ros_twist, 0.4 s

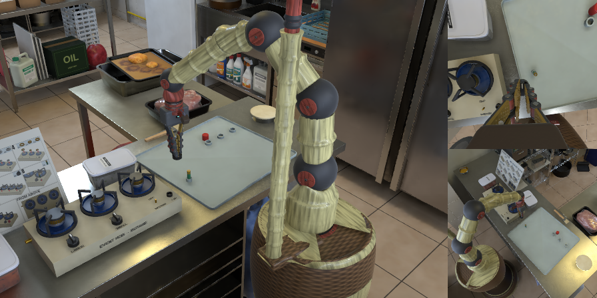R 534 201 1053, 1 -1 -100, 3 -100 1, 9. Camera -733 832 1960, 70 -46 -54, -55 -84 1

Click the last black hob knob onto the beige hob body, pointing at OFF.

twist: {linear: {x: -0.170, y: 0.217, z: -0.027}, angular: {x: 0.01, y: 0.02, z: 0.17}}
gripper: {position: 0.000}
